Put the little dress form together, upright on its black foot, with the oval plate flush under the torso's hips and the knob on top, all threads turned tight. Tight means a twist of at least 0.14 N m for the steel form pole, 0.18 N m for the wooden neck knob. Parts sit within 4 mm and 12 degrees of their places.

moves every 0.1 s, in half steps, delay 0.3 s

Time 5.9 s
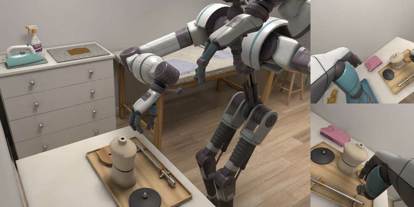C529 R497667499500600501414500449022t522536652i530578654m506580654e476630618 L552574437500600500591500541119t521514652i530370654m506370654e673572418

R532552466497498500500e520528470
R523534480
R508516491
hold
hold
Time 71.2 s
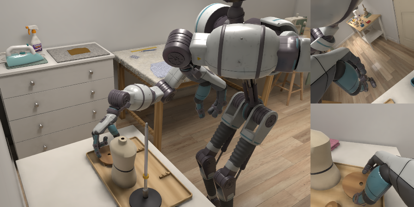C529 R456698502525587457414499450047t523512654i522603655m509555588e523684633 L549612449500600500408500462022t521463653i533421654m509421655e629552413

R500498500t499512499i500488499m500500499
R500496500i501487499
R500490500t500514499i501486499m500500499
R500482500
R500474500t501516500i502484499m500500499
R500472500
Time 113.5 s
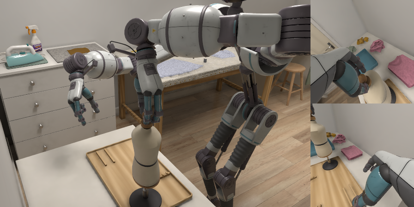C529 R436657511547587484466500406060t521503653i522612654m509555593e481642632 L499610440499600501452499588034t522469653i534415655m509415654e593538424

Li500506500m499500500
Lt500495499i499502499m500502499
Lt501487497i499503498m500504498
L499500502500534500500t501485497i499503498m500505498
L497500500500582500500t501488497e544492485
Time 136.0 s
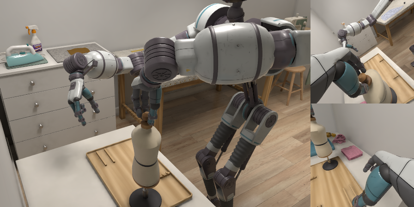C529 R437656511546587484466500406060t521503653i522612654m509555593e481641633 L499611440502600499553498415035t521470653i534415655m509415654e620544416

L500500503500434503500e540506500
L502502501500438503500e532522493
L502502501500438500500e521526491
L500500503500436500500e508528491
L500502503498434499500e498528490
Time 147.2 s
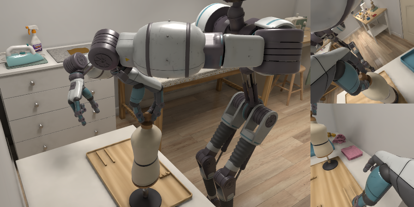C529 R437656511546587484466500406060t521503653i522612654m509555593e481641633 L498611441499600500411500455018t527462653i534421654m508426654e582550424

hold
hold
hold
Lt492470488m500515494
Lt495480493i498511496m500510496
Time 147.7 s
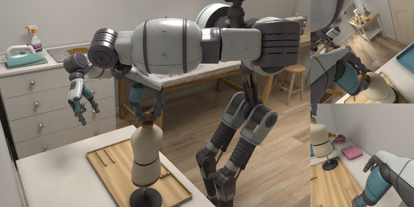C529 R437656511546587484466500406060t521503653i522612654m509555593e481641632 L499611441500600501408501462018t522462653i534422654m508424654e581548425

Lt499495498i500503499m500502499
Lt501500500i500499500m500499500
Lt500501500
Li499499500m500499500
Lt499500500m500499500
Lt500503500i500497500m500496500
Lt500508500i500493500m501491500
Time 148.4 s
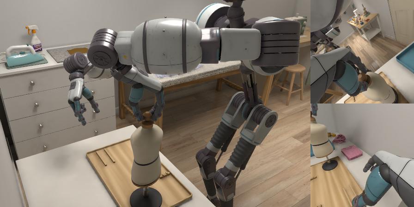C529 R437656511546587484466500406060t521503653i522612654m509555593e481641633 L499611441500600501407501462022t521464653i535420655m508423654e581548425

Lt500511500i499488500m501486500
Lt500511500i499488500m501487500
Lt500511501i500489500m501489501
Li500494500m501493501
Lt501505500
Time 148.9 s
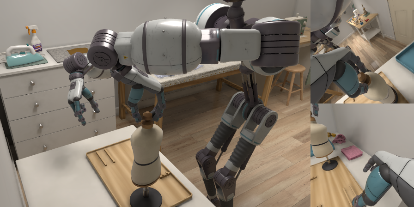C529 R436656511546587484466500406060t521503653i522612654m509555593e481641633 L499612441500600500407500463037t521471653i534413655m508413654e581548425

hold
hold
hold
hold
hold
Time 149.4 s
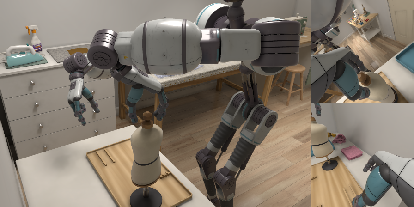C529 R436656511546587484466500406060t521503653i522612654m509555593e481641633 L499612441500600500407500463059t521482653i534402655m509402655e581548425

L500498500
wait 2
L500498500
L500496500e499490502
L500488500e499482504
Re502496501 L500476500e502470510
L503462500500498500500e502462513
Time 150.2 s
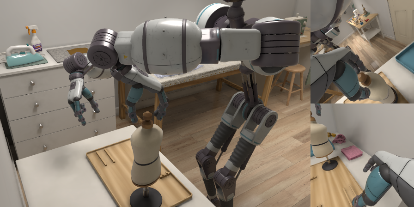C529 R436656511546587484466500406060t521503653i522612654m509555593e481641633 L499611441500600500407500463059t522482653i534402655m509402655e581548425

L510456495500494500500e511456512
L521450484500488500500e526462504
L536452470500480500500e545470494
L553464456500470500500e564486481
L565470445502464501500e579496473
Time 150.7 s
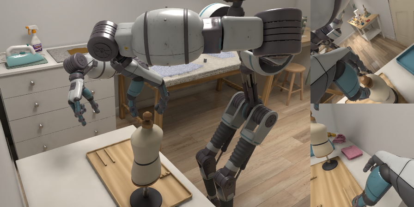C529 R437657511547587484466500406060t521503653i522612654m509555593e481641633 L499605441501600500408501461059t522482653i534402655m509402655e582541427

L574474442502460501500e587504469
L572478443501460498500e584510472
L564480450501462498500e578512477
L552484458501470498500e565520479
L538490472501478498500e544524482
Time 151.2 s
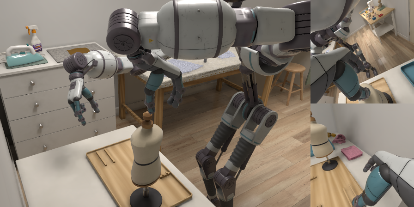C529 R437656511546587484466500406060t521503653i522612654m509555593e481641633 L512595430499600500421500439059t522482653i534402655m509402655e599537422

L523494483500488500500e526518488
L509498492498494499500e512510495
hold
hold
hold
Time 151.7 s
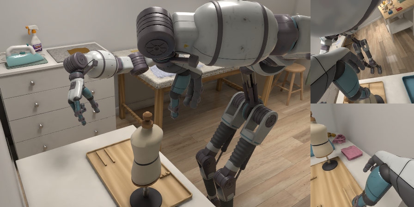C529 R437656511546587484466500406060t521503653i522612654m509555593e481641633 L525592420500600500438500422059t522482653i534402655m509402655e613541418

hold
hold
hold
hold
hold
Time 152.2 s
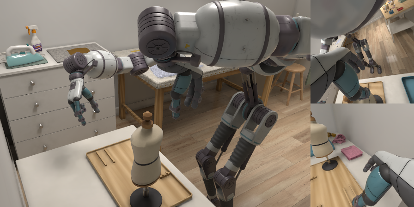C529 R436656511546587484466500406060t521503653i522612654m509555593e481641633 L525591420500600500439500421059t522482653i534402655m509402655e613542417

hold
hold
hold
hold
hold
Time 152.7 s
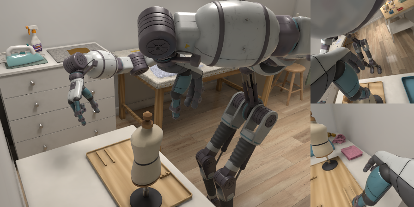C529 R436656511546587484466500406060t521503653i522612654m509555593e481641633 L525591420500600500438500421059t522482653i534402655m509402655e613542417

hold
hold
hold
hold
hold
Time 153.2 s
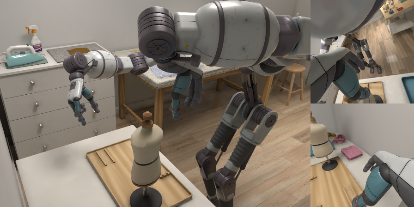C529 R437656511546587484466500406060t521503653i522612654m509555593e481641633 L525591420500600500438500421059t522482653i534402655m509402655e613542417

done
